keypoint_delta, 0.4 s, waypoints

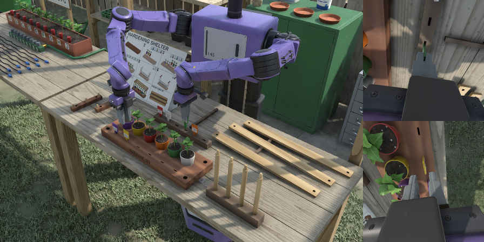R -235 864 1221, 0 100 0, -68 0 -74, 22. L 11 903 1294, 0 100 0, 67 0 74, 2. Base. Camera 1008, 0 58 81, 100 1 0

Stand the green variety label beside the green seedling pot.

R550447568500500500500500500 L472412432496500496502500503 B500500500
